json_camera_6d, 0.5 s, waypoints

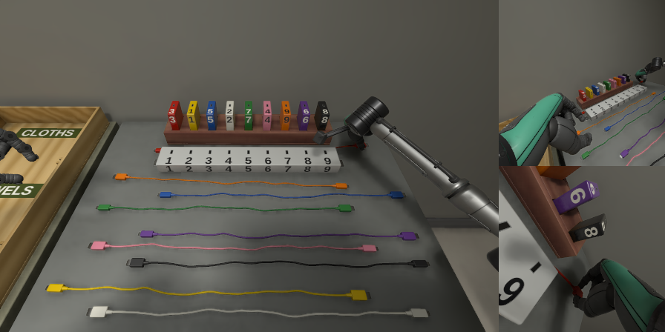R 318 -66 688, 50 55 67, -4 -75 65, 5, tips 15 33 124, 16 62 126, 7 44 66, -10 42 59, -22 41 54. L -365 0 379, 56 45 69, -19 89 -42, 13, tips 15 -27 125, 15 -66 126, 6 -44 75, -10 -40 66, -21 -39 60. Base. Head 0 44. Camera 520, 0 -65 -76
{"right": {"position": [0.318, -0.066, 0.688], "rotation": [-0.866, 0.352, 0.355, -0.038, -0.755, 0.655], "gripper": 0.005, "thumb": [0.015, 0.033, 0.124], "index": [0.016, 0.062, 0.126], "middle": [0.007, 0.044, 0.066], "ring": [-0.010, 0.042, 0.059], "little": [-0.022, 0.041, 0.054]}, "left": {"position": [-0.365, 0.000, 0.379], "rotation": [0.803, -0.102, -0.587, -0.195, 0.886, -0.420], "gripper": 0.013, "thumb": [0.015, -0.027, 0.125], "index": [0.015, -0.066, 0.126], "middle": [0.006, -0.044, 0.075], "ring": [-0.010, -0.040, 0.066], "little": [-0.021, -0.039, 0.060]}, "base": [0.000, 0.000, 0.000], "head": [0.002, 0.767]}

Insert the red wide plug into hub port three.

{"right": {"position": [0.263, -0.070, 0.633], "rotation": [-0.866, 0.352, 0.355, -0.038, -0.755, 0.655], "gripper": 0.000, "thumb": [0.016, 0.045, 0.121], "index": [0.017, 0.049, 0.122], "middle": [0.007, 0.045, 0.064], "ring": [-0.010, 0.043, 0.056], "little": [-0.022, 0.042, 0.052]}, "left": {"position": [-0.365, 0.000, 0.379], "rotation": [0.802, -0.100, -0.589, -0.194, 0.889, -0.415], "gripper": 0.013, "thumb": [0.015, -0.026, 0.125], "index": [0.016, -0.066, 0.126], "middle": [0.006, -0.044, 0.075], "ring": [-0.010, -0.040, 0.066], "little": [-0.022, -0.039, 0.060]}, "base": [0.000, 0.000, 0.000], "head": [0.002, 0.767]}
